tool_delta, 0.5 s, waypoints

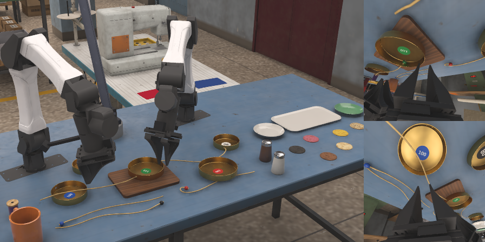R -251 717 1146, 20 98 4, -8 -3 100, 24. L -45 726 1258, -18 88 -45, 92 0 -38, 22. Camera 782, 1 43 90, 100 -1 0

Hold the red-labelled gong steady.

R386527530521507531499 L563540421479489465500
